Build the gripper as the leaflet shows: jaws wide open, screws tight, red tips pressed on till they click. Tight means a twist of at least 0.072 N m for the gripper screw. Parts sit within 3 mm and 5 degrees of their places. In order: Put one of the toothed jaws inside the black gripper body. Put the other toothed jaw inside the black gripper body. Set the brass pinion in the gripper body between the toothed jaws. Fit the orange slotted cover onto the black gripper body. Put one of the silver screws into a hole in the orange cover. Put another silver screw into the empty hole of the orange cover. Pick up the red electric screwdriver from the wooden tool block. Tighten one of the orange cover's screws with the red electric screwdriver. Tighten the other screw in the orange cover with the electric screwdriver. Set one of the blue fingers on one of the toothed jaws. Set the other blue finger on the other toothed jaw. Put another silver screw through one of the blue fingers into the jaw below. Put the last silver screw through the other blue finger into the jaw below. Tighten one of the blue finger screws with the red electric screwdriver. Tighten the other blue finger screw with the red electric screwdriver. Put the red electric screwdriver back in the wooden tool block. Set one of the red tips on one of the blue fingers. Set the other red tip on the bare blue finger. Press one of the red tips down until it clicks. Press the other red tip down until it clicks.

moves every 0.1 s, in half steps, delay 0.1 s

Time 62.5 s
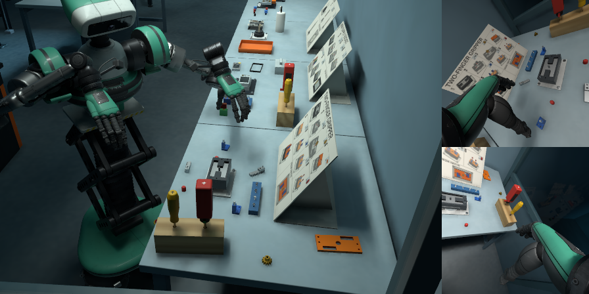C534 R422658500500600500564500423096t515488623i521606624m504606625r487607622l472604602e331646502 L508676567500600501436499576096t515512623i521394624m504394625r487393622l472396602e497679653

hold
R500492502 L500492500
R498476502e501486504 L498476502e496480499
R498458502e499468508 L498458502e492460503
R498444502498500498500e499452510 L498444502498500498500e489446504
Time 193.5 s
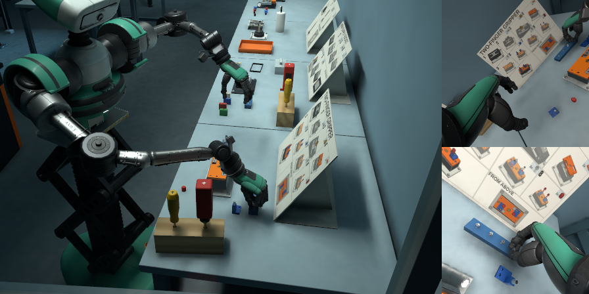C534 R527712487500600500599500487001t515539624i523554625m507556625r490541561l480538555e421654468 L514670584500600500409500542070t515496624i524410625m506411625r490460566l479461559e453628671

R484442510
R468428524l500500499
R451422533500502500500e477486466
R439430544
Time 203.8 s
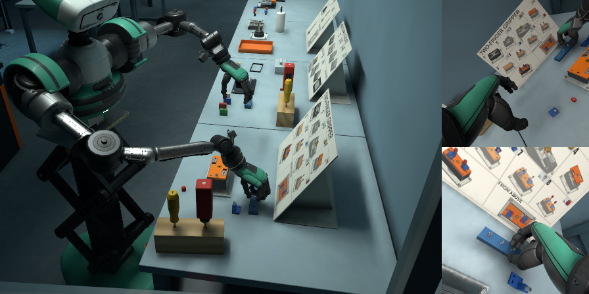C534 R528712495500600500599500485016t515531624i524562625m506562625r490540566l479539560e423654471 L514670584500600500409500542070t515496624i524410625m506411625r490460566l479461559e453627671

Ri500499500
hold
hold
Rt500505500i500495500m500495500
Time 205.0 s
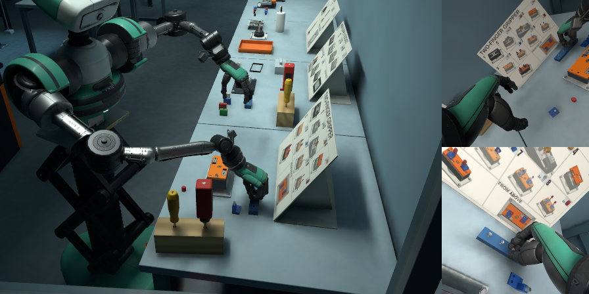C534 R528712495501600500599500485001t515538625i524554626m507554626r490540566l479539560e423654472 L514670584500600500409500542070t515496624i524410625m506411625r490460566l479461559e453627671

Rt501507498i499496499m499496499l501500497
Rr500500497
Rl501500498
hold
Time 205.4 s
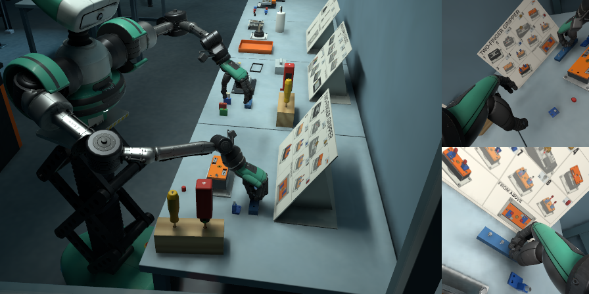C534 R528712495500600500599500485000t516539625i524554626m506553625r490540563l479539557e423654472 L514670584500600500409500542070t515496624i524410625m506411625r490460566l479461559e453627671

Rt500506498r500501498l500501498
hold
hold
hold
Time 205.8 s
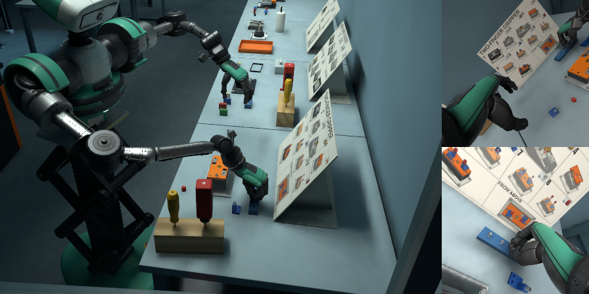C534 R528712495500600500599500485000t515540624i524554626m506553625r490541561l479540555e423654472 L514670584500600500409500542070t515496624i524410625m506411625r490460566l479461559e453627671

hold
Rt500504499i499498499l501499500
hold
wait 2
Rm500499500l501499500
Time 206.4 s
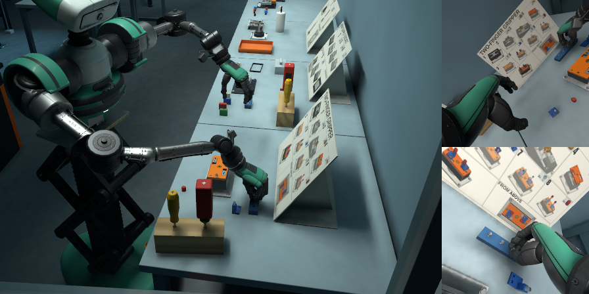C534 R528712495500600500599500485000t515540624i524555626m506552625r491541561l479540555e423654472 L514670584500600500409500542070t515496624i524410625m506411625r490460566l479461559e453627671

hold
hold
hold
hold
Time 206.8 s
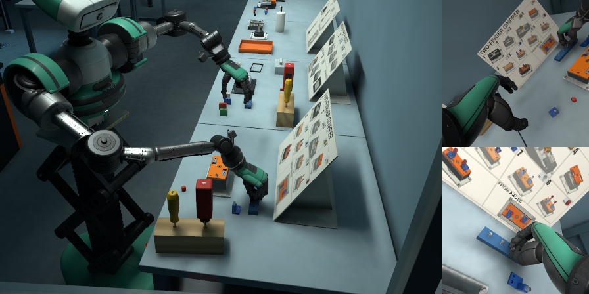C534 R528712495500600500599500485000t515540624i524555626m506553626r491541561l480539555e423654472 L514670584500600500409500542070t515496624i524410625m506411625r490460566l479461559e453627671

R500484500
R498464502
R490438515
R477424531
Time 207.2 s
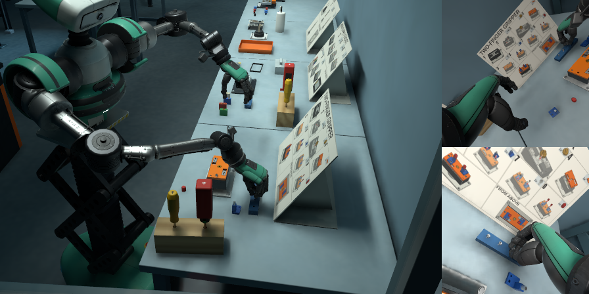C534 R528707495501600500599499485000t515540624i524555626m506553626r491541561l480539555e423653471 L514670584500600500409500542070t515496624i524410625m506411625r490460566l479461559e453627671

R467414548
R459420557e498482486
R451442570500500502500e499492494
R446468581
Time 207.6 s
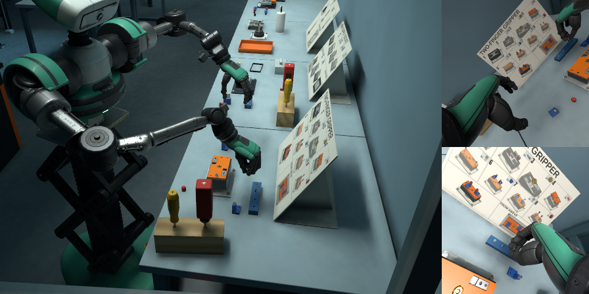C534 R521691505501600500599499485000t515540624i524555626m506553626r491541561l480539555e422648467 L514670584500600500409500542070t515496624i524410625m506411625r490460566l479461559e453627671

R440486590
R436498594
R434508595
R438516590
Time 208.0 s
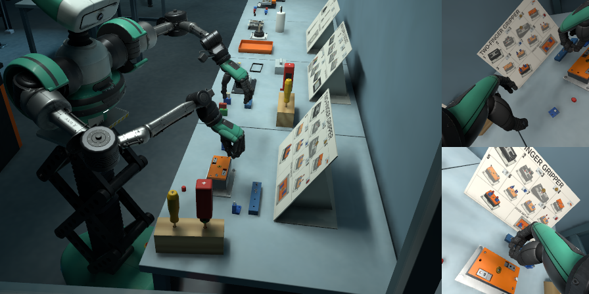C534 R509689523501600500599499485000t515540624i524555626m506553626r491541561l480539555e423649467 L514670584500600500409500542070t515496624i524410625m506411625r490460566l479461559e453627671

R454528566
R474534537e502524516
R490524515
hold
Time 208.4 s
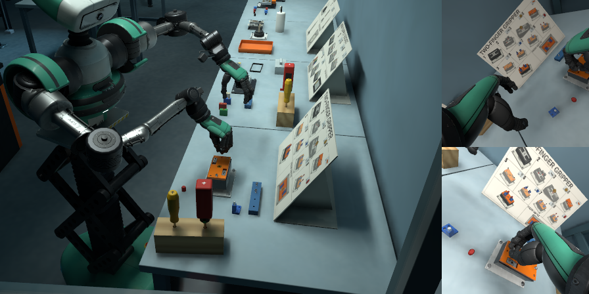C534 R501695535500600500599500485000t515540624i524555626m506553626r491541561l480539555e424652471 L514670584500600500409500542070t515496624i524410625m506411625r490460566l479461559e453627671

hold
hold
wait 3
R500498498
R503494496
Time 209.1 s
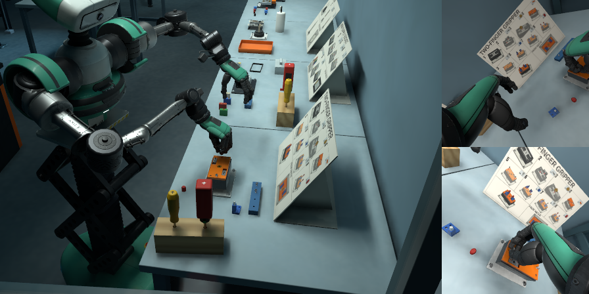C534 R501695535500600500599500485000t515540624i524555626m506553626r491541561l480539555e424653471 L514670584500600500409500542070t515496624i524410625m506411625r490460566l479461559e453627671

R503492496
R503492496
hold
hold
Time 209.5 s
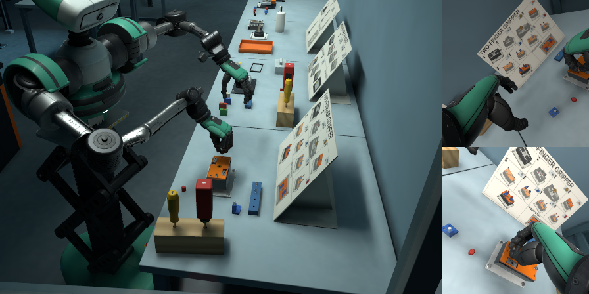C534 R501694534500600500599500485000t515540624i524555626m506553626r491541561l480539555e424653471 L514670584500600500409500542070t515496624i524410625m506411625r490460566l479461559e453627671

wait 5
R500500502
R500504502
R498508502
R498510502
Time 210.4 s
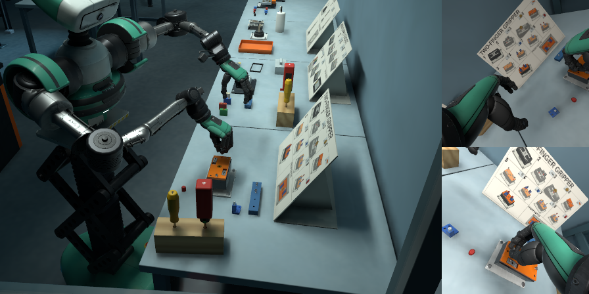C534 R501694535500600500599500485000t515540624i524555626m506553626r491541561l480539555e424653471 L514670584500600500409500542070t515496624i524410625m506411625r490460566l479461559e453627671

R498510500
R500508500
R500506500
R500504500
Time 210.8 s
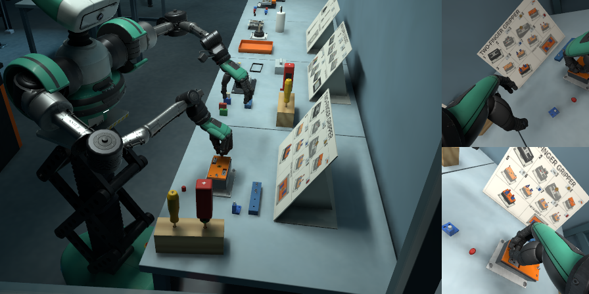C534 R501696535500600500599500485000t515540624i524555626m506553626r491541561l480539555e424654471 L514670584500600500409500542070t515496624i524410625m506411625r490460566l479461559e453627671

R500504500
R500504498
hold
hold
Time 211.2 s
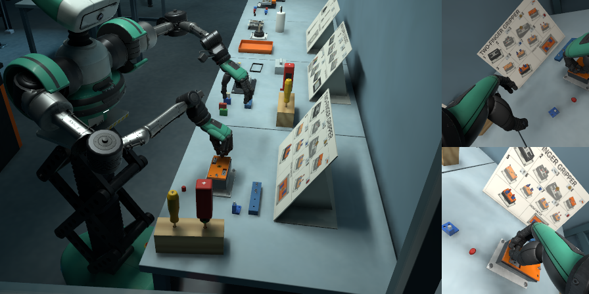C534 R501697535500600500599500485000t515540624i524555626m506553626r491541561l480539555e423654471 L514670584500600500409500542070t515496624i524410625m506411625r490460566l479461559e453627671

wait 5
Rt500499500i500501500m500501500
Rt501499500
Ri500501500
Rt501499500i500501500m500501500
Ri500501500
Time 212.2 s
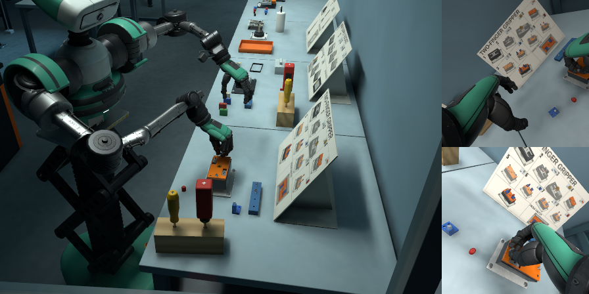C534 R501697535500600500599500485002t516539625i524556626m506554626r491541561l480539555e423654471 L514670584500600500409500542070t515496624i524410625m506411625r490460566l479461559e453627671

Rt499499500i500501500
Rt499498500i500501500m500501500
hold
Rm500501500
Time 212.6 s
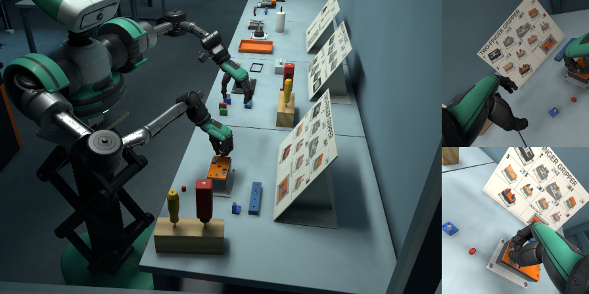C534 R501697535500600500599500485004t516537625i524558626m506555626r491541561l480539555e423654471 L514670584500600500409500542070t515496624i524410625m506411625r490460566l479461559e453627671

Rt499499500i500501500m500501500
hold
Ri500501500m500501500
Ri500501500m500501500
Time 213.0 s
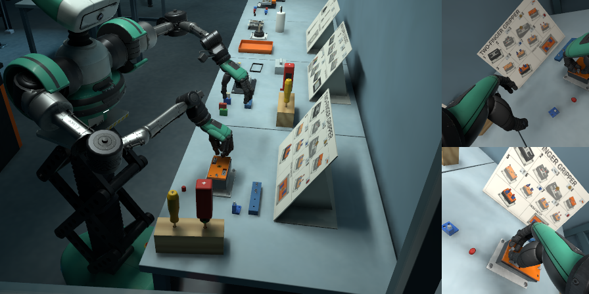C534 R501697535500600500599500485006t515536625i524559626m506556626r491541561l480539555e423654471 L514670584500600500409500542070t515496624i524410625m506411625r490460566l479461559e453627671

hold
Rm500501500
hold
R500500502i499500500m500501500
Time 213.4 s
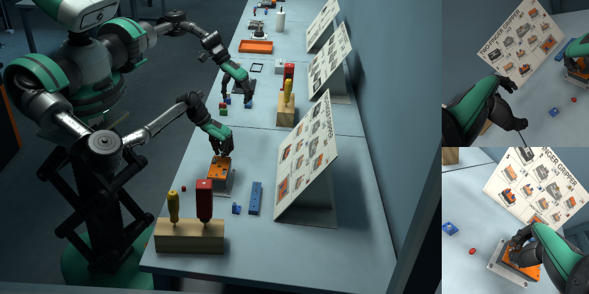C534 R501697535500600500599500485007t515536625i524560626m506557626r491541561l480539555e423654471 L514670584500600500409500542070t515496624i524410625m506411625r490460566l479461559e453627671

Rm500501500
R497500504
R497500504
hold
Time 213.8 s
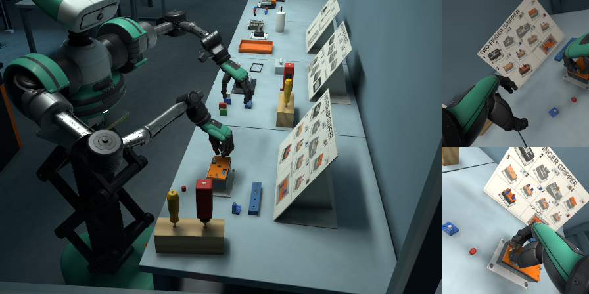C534 R501697535500600500599500485008t515536625i523560626m506558626r491541561l480539555e424654471 L514670584500600500409500542070t515496624i524410625m506411625r490460566l479461559e453627671

hold
hold
Rt500504499i499497499m499497499
hold
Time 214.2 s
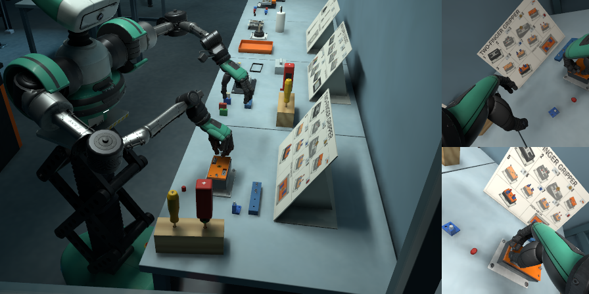C534 R501697535500600500599500485008t515536625i523560626m506558626r491541561l480539555e424654472 L514670584500600500409500542070t515496624i524410625m506411625r490460566l479461559e453627671

hold
Rt500503500i499498500m500497499
Ri499497499
Rt500503499
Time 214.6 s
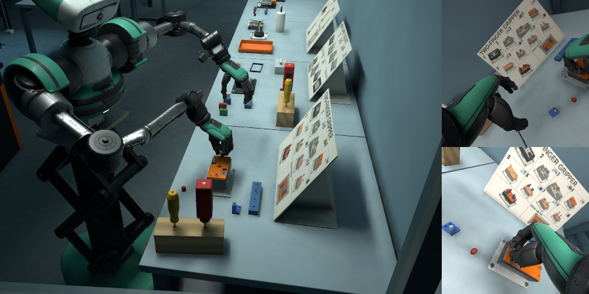C534 R501697535500600500599500485003t514539624i522557625m505555625r491541561l480539555e424654472 L514670584500600500409500542070t515496624i524410625m506411625r490460566l479461559e453627671

Rt501505499m500497499
hold
hold
R500498500t501506498
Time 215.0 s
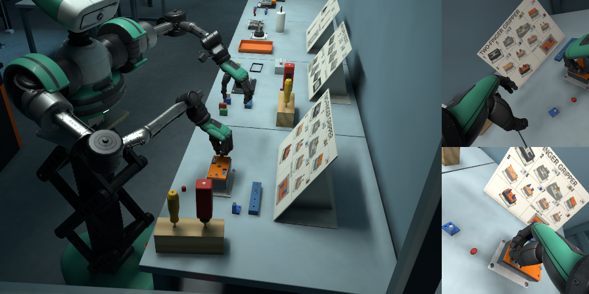C534 R501697535500600500599500485001t515539624i522557625m505553625r491541561l480539555e424654472 L514670584500600500409500542070t515496624i524410625m506411625r490460566l479461559e453627671

R500496500t500506498
hold
R502500498
hold
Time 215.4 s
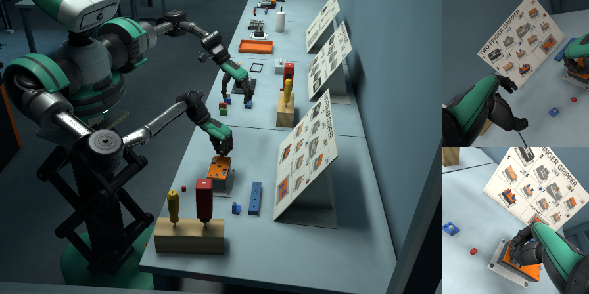C534 R501697535500600500599500485000t515540624i522557625m505553625r491541561l480539555e424654472 L514670584500600500409500542070t515496624i524410625m506411625r490460566l479461559e453627671

R500502498
R498502500
hold
hold
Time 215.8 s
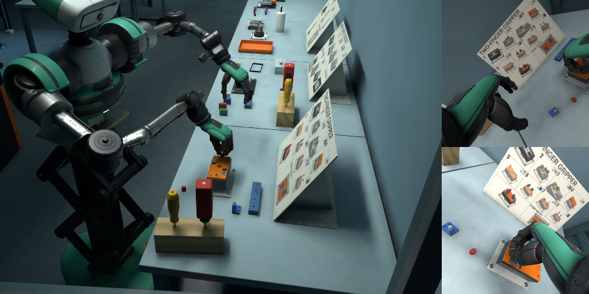C534 R501697535500600500599500485000t515541624i522557625m505553625r491541561l480539555e424654471 L514670584500600500409500542070t515496624i524410625m506411625r490460566l479461559e453627671

R500500500
hold
hold
hold
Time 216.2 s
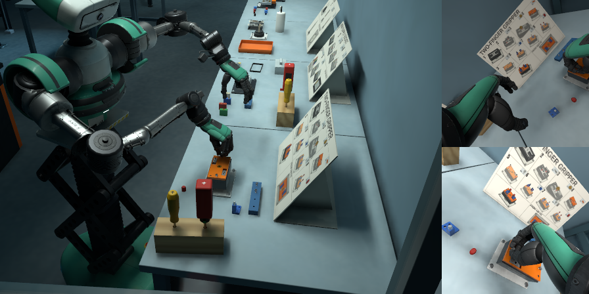C534 R501697535500600500599500485000t515541624i522557625m505553625r491541561l480539555e424654471 L514670584500600500409500542070t515496624i524410625m506411625r490460566l479461559e453627671

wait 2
R500498500
R500496500
R500494500
R500494498
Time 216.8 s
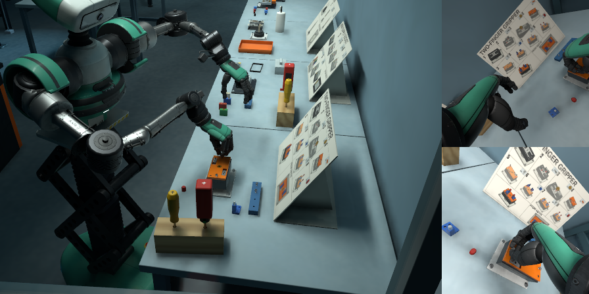C534 R501697535500600500599500485000t515541624i522557625m505553624r491541561l480539555e424654471 L514670584500600500409500542070t515496624i524410625m506411625r490460566l479461559e453627671

R501498496
hold
R500502498
R500504500
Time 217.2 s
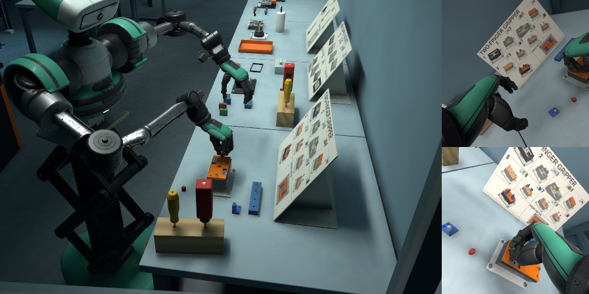C534 R501697535500600500599500485000t515541624i522557625m505553624r491541561l480539555e424654471 L514670584500600500409500542070t515496624i524410625m506411625r490460566l479461559e453627671

hold
hold
hold
hold
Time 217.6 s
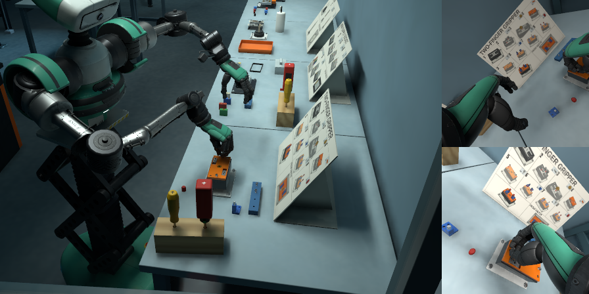C534 R501697535500600500599500485000t515541624i522557625m505553624r491541561l480539555e424654471 L514670584500600500409500542070t515496624i524410625m506411625r490460566l479461559e453627671

hold
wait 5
R498498500
R498500500
R498502500
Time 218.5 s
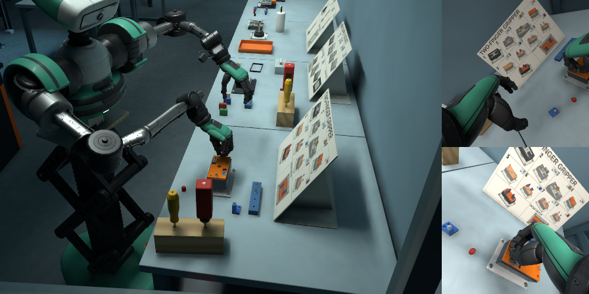C534 R501697535500600500599500485000t515541624i522557625m505553624r491541561l480539555e423654471 L514670584500600500409500542070t515496624i524410625m506411625r490460566l479461559e453627671

hold
R500502500
hold
R500502500
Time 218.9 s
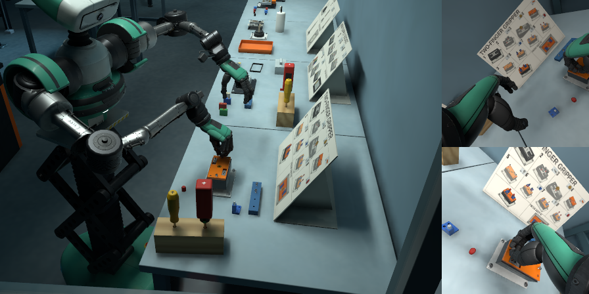C534 R501697535500600500599500485000t515541624i522557625m505553624r491541561l480539555e423654471 L514670584500600500409500542070t515496624i524410625m506411625r490460566l479461559e453627671

hold
hold
hold
hold
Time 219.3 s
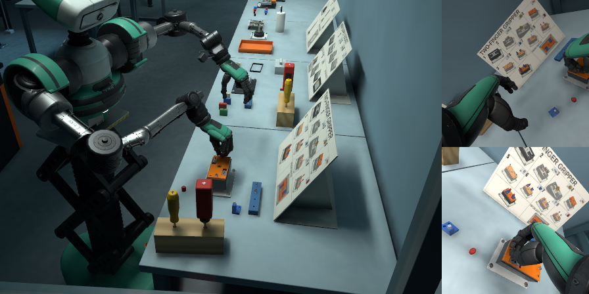C534 R501697535500600500599500485000t515541624i522557625m505553624r491541561l480539555e423654471 L514670584500600500409500542070t515496624i524410625m506411625r490460566l479461559e453627671

hold
Rt500499500i500501500m500501500
hold
Rt501499500i500501500
Rt501499500i500501500m500501500
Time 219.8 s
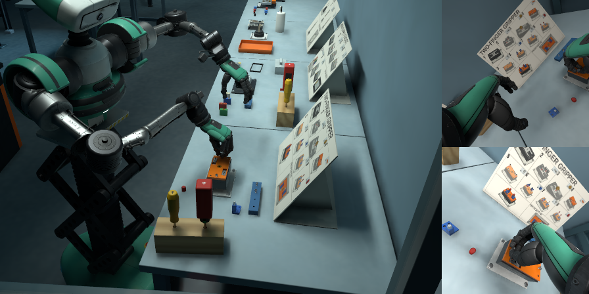C534 R501698535500600500599500485002t515539624i522559625m505553624r491541561l480539555e423654471 L514670584500600500409500542070t515496624i524410625m506411625r490460566l479461559e453627671

hold
Ri500501500m500501500
Rt499499500i500501500m500501500
Rt499498500m500501500
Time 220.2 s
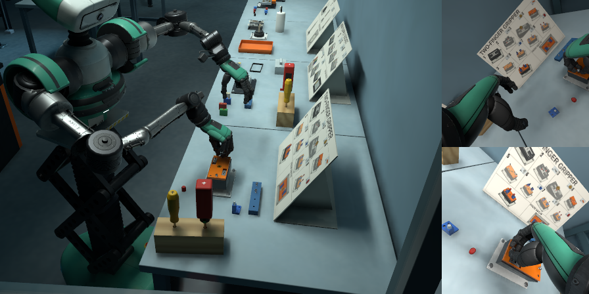C534 R501698535500600500599500485004t516538624i522560625m505554624r491541561l480539555e423654471 L514670584500600500409500542070t515496624i524410625m506411625r490460566l479461559e453627671

hold
Rm500501501
Rt499499500i499500500m500501501
Rm500501501
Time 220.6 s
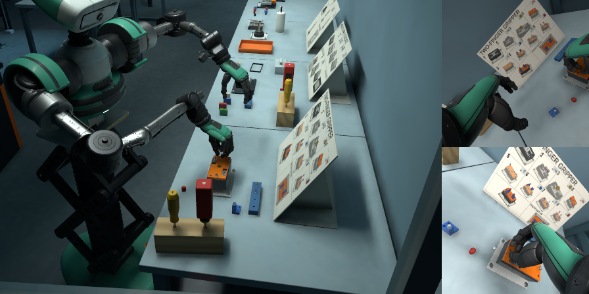C534 R501698535500600500599500485007t515537624i522561625m505556625r491541561l480539555e423654471 L514670584500600500409500542070t515496624i524410625m506411625r490460566l479461559e453627671

hold
Rm500501500
hold
hold
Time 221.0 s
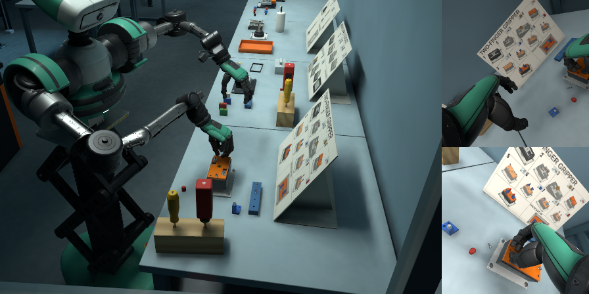C534 R501698535500600500599500485007t514536624i521561625m505556625r491541561l480539555e423654471 L514670584500600500409500542070t515496624i524410625m506411625r490460566l479461559e453627671

hold
hold
hold
Lm500501500
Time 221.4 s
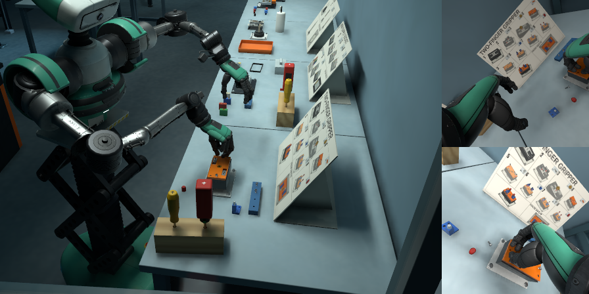C534 R501698535500600500599500485008t514536624i521561625m505557625r491541561l480539555e423654471 L514670584500600500409500542070t515496624i524410625m506411625r490460566l479461559e453627671

Lt500503501i498496501m500510498
Lt500509500i495490500m499531484
Lt500514499i494489500m499540465
Lt500513498i494489498m500533455
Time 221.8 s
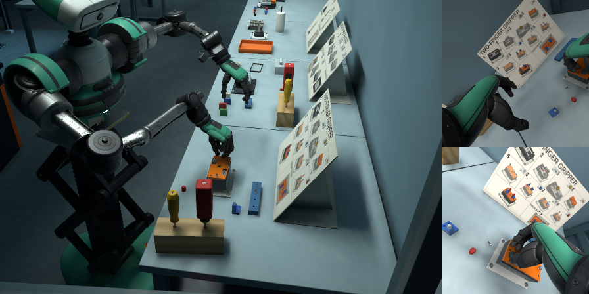C534 R501698535500600500599500485008t514536624i521561625m505557625r491541561l480539555e423654471 L514670584500600500409500542069t515501625i520403626m505432617r490460566l479461559e453627671

Lm501516465
Lm501505483
Lm501501494
hold
